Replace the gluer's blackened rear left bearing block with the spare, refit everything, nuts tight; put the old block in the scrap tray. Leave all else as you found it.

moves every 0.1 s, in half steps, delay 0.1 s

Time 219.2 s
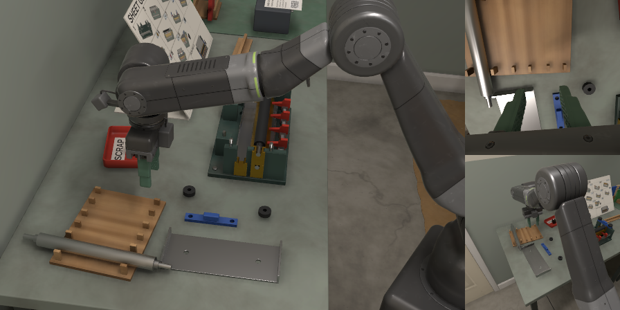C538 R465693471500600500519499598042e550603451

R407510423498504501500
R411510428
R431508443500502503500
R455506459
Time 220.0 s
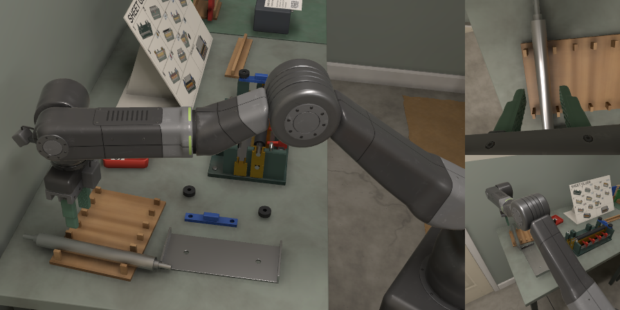C538 R443696453500600500522500597042e535622443

R509512498
R517530496
R527554496
R533568494500498500500
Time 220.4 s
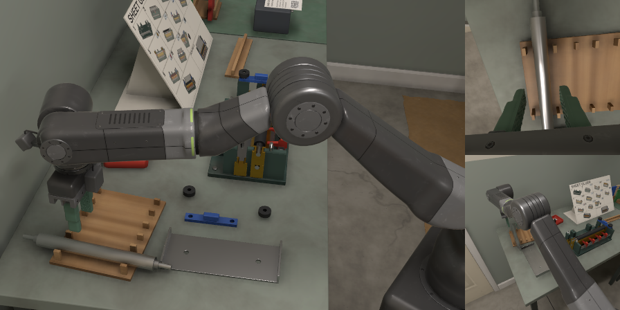C538 R445701452500600500522500598042e536621442

R525568496
R513556497
R506542501
R503528500
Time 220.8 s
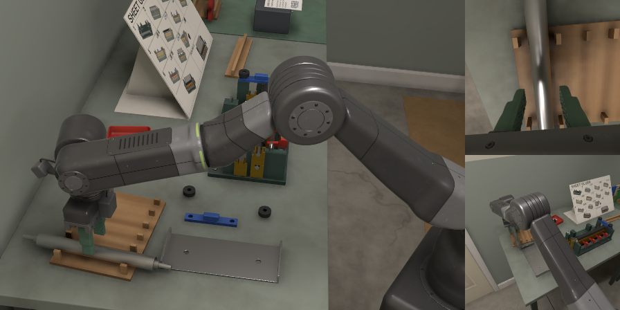C538 R449715452500600500521500598042e535622442

R503514500
hold
hold
R503496500501500502460
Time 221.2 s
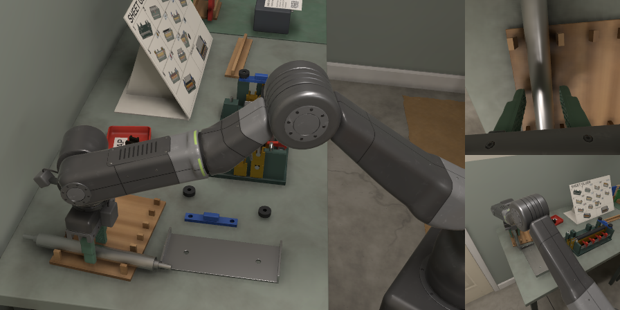C538 R449718452500600500521500598042e535623442

R503498500501500502460
R503498500500500500460
R503498500500500500471
hold
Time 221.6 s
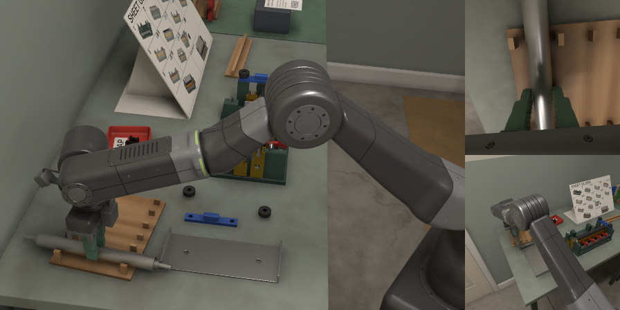C538 R449717452500600500522500598025e535622442

R503498500500500500500
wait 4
R503474500
R504446502499502498500
R507410505499516496500
R514388514498532488500
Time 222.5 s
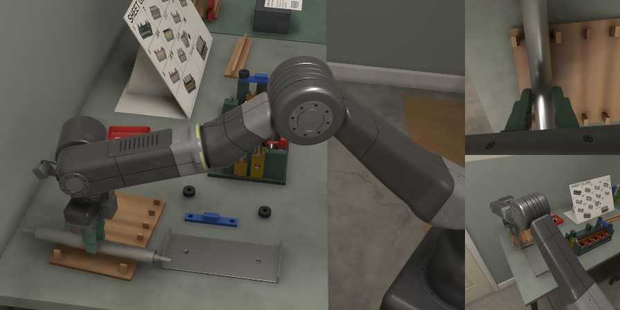C538 R450708452502600500526500597025e537619442

R533390535500542484500
R552410558501546482500
R569444580501546482500
R579472595502542483500
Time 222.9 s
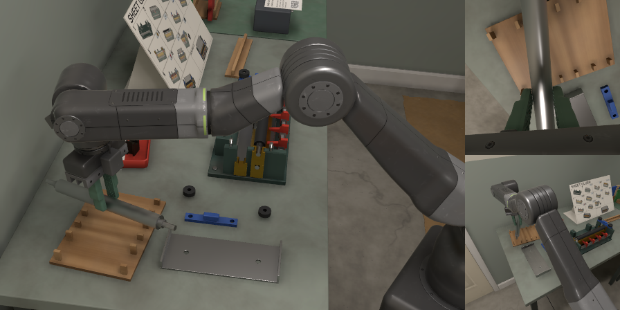C538 R459690463514599497555495583025e541613449

R584488602505540483500
R586490600506540482500
R586492600506538482500
R585492603506538482500
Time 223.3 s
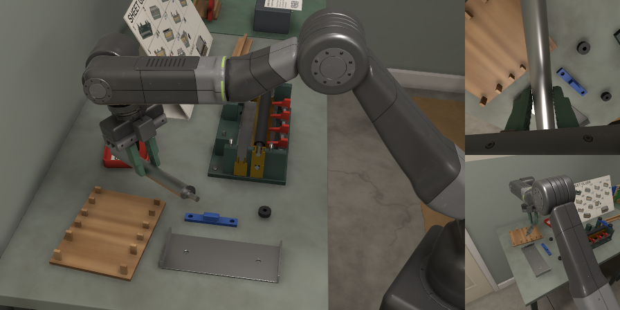C538 R476689484525597495575484564025e547607459

R585492603509538482500
R585492603509538482500
R584492602511538481500
R585492603512536480500
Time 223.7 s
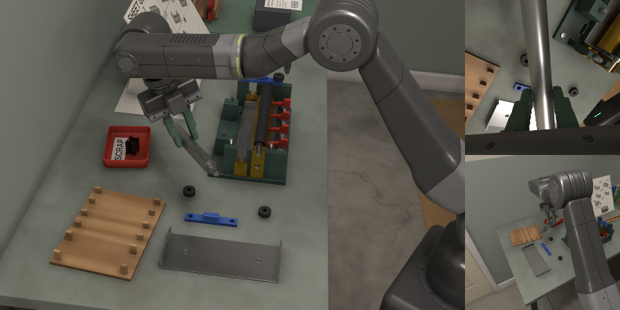C538 R495688509537593493588468536025e552605470

R584494602513536482500
R585494603513536482500
R586496600515536480500
R580500597515536480500
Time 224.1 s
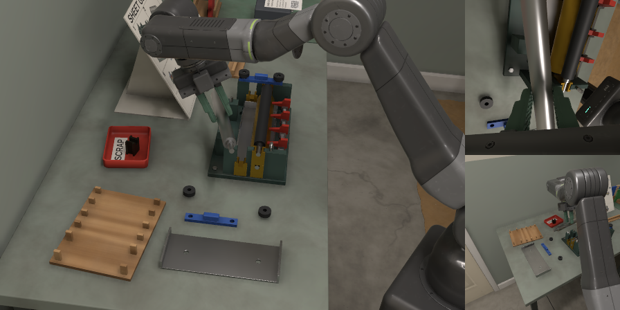C538 R510687528545589491589456512025e555605482

R564504577515530483500
R544508552511520488500
R524504524507510492500
hold
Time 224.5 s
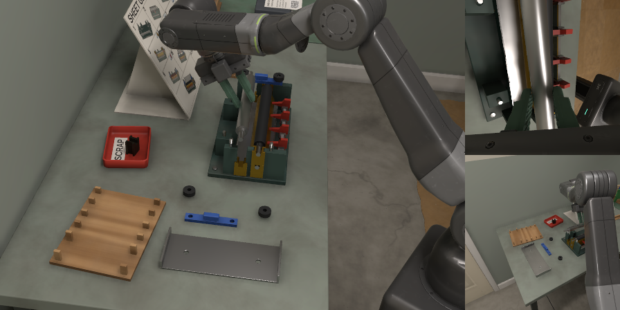C538 R520689540552585490585447493025e556608489

hold
hold
hold
R503516500496500501500
R503536500493500501500
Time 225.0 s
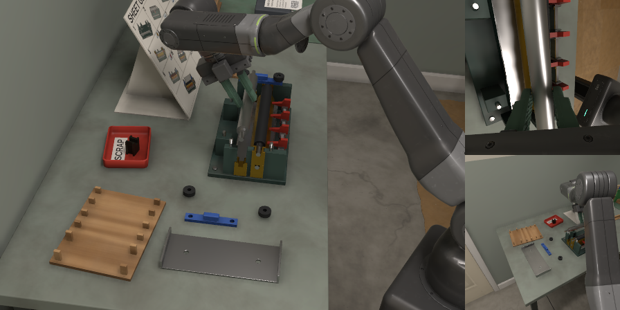C538 R520690539552585489585447494025e556609489

R504548505490500500500
R504546512490500500500
R507532531
R508518542
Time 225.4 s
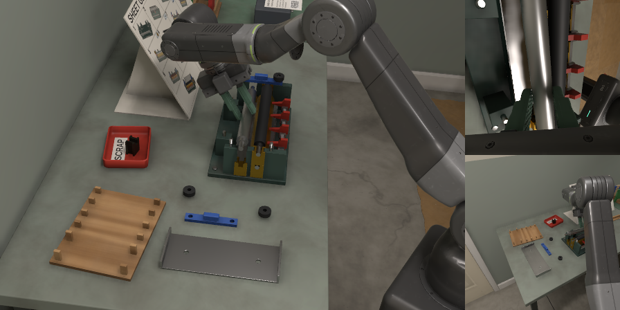C538 R520700542552584484585447497025e553615494

R507518538506500501500
R505526522513500500500
R502528509514500499500
R503524503512500498500
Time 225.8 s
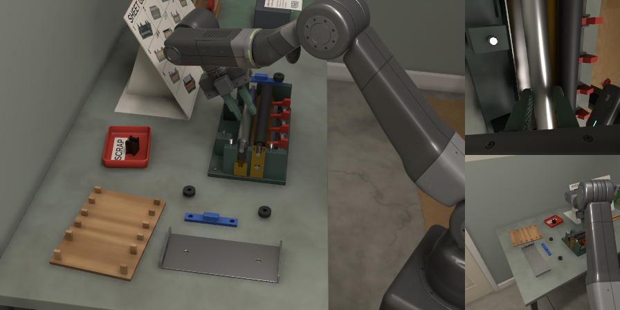C538 R521706548552585490585447493025e552617496

R503520500507500499500
R502518499504500499500
R502514499
R502512499502500499500
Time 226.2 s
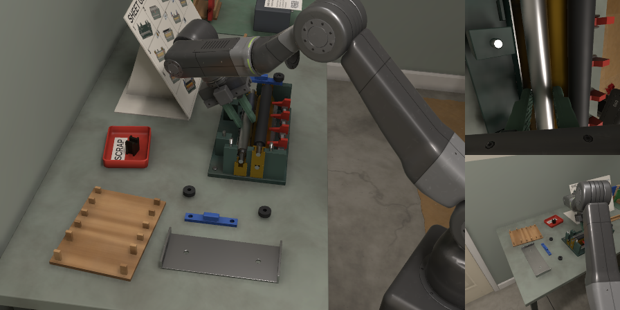C538 R521710548552585493584447491025e551619496

R503506500
hold
hold
R503500500500500500510
R503500500500500500505
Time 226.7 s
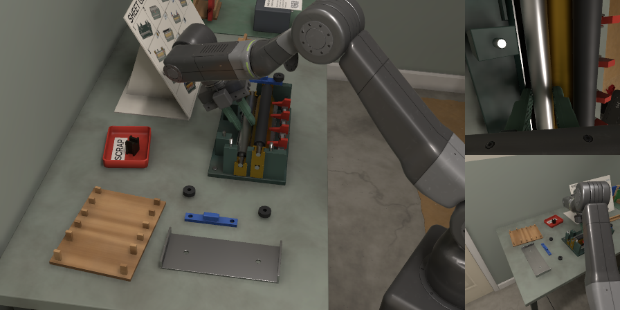C538 R521711548553585494584447491025e550619496

R504500499498500501500
hold
R504500499
hold
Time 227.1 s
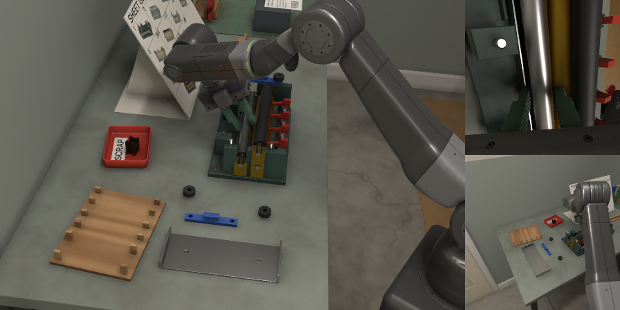C538 R521711548553585494584447491030e550619496

hold
hold
R493484501
R481464502
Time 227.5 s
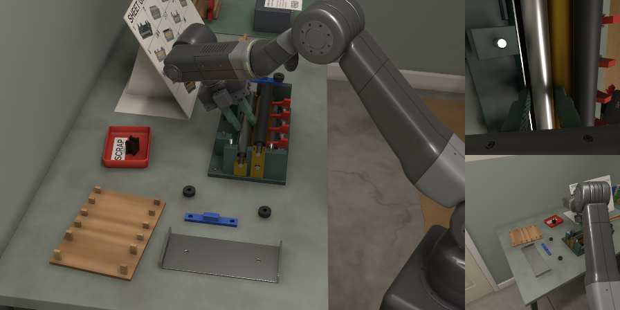C538 R520711548553585494584447491030e550619496

R473436504
R469418499498496501497
R472420469489476512500
R479438435478456520500
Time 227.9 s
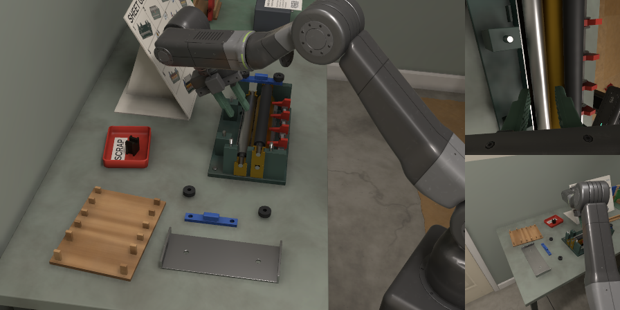C538 R514698548552585494585448494030e551616492

R485460404474446526500
R482482389474444526500
R483494383479444525500
R483498383482444525500
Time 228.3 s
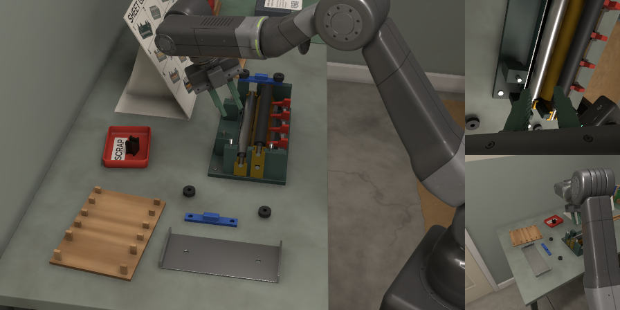C538 R510691527538592496587466537027e559600478

R484500382483442524500
R484504382483440524500
R483512383486438524500
R483522386490434526500
